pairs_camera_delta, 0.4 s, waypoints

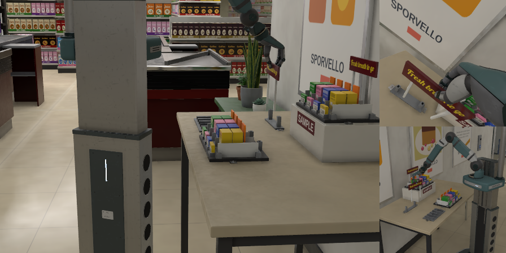R 353 -257 2038, 1 93 37, 100 -4 8, 3, tips 15 37 124, 20 55 125, 4 55 125. Base. Camera 1348, 1 -97 -24

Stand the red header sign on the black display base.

position x=+0 y=+0 z=-1 rotation rx=+0.1 ry=+0.0 rz=+0.0 grip=-3 thumb thumb_x=+1 thumb_y=+12 thumb_z=-4 index index_x=+0 index_y=-7 index_z=-3 middle middle_x=+0 middle_y=-6 middle_z=-3 | base forward=-109 left=-1 turn_left=+0.6
